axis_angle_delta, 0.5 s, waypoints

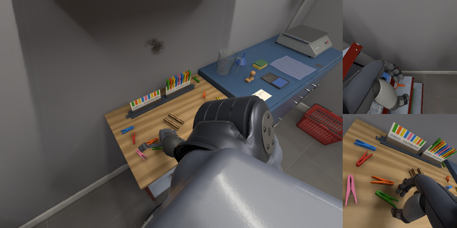R 284 -307 33, 6 5 -100, 65 -76 0, 33, tips 15 23 125, 24 71 125, 7 71 126, -10 40 66, -21 39 60. L 551 350 211, 0 0 -100, -98 -19 0, 36, tips 15 -21 124, 24 -72 125, 6 -73 125, -10 -40 66, -21 -39 60. Base. Head -58 52. Camera 90 -64 664, 33 -53 -79, -85 -53 0

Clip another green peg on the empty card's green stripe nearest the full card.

right position: 0.0 -0.1 -1.8; rotation: -0.80 0.59 0.11 0.5; gripper: 1.4; thumb: 0.0 1.0 0.0; index: 0.0 -1.0 0.0; middle: 0.0 -1.2 0.0; ring: 0.0 0.0 -0.1; little: 0.0 0.0 0.0
left position: 0.0 0.0 0.0; rotation: 0.21 -0.82 0.53 0.3; gripper: 3.6; thumb: 0.0 0.1 0.0; index: 0.0 0.0 0.0; middle: 0.0 0.0 0.0; ring: 0.0 0.0 -0.1; little: 0.0 0.0 0.0
base: 0.0 0.0 0.0
